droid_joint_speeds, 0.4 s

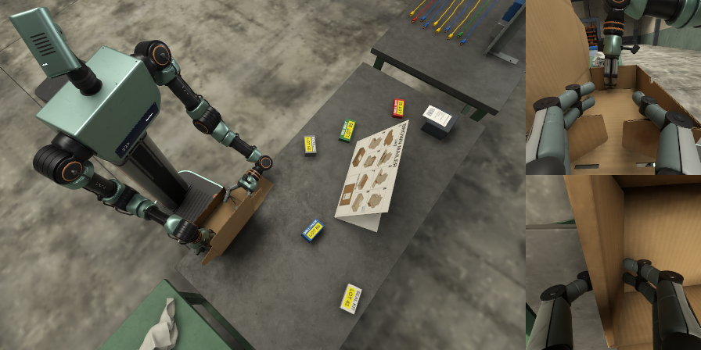R joints -1 -4 101 -1 -92 -80, 440 -208 826, 13 4 -99, 18 98 7, 26, tips 0 -23 143, 12 21 145, -12 20 145. L joints 24 -2 39 81 -95 -34, 459 -13 888, -16 -98 -7, -98 17 -11, 53, tips 0 36 146, 12 -34 146, -12 -34 147. Torso joints 805. Base. Camera 826 -272 2093, -23 33 -91, 89 46 -6

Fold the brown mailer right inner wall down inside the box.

[0.00, 0.04, 0.00, 0.04, 0.00, 0.01, 0.93, 0.000, 0.014, -0.004, 0.000, -0.016, -0.004, 0.000, -0.017, -0.005, 0.00, 0.00, 0.00, 0.00, 0.00, 0.00, 0.58, 0.000, 0.000, 0.000, 0.000, 0.000, 0.000, 0.000, 0.000, 0.000, 0.000, 0.000, 0.000, 0.000]
